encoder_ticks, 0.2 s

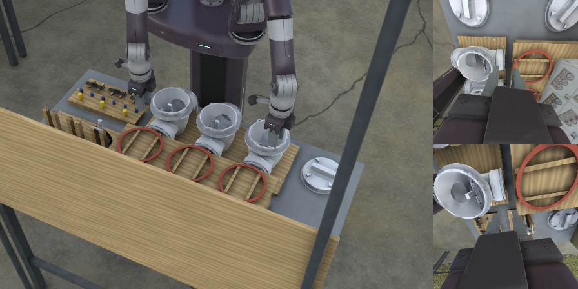R joints -23 30 21 103 1 26 -68, 402 -37 228, -1 1 -100, 100 1 -1, 30. L joints 35 34 9 97 0 39 45, 408 433 282, 0 0 -100, 99 -17 0, 30. Torso joints 832. Base. Camera 1531 697 1559, -61 -25 -76, -41 91 3
1781,2394,2283,3225,2064,2341,1270,30,2447,2437,2154,3154,2048,2491,2565,30,832,0,0,2048

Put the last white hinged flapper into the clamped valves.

1877,2408,2283,3208,2048,2343,1190,30,2447,2438,2154,3154,2048,2491,2565,30,832,0,0,2048
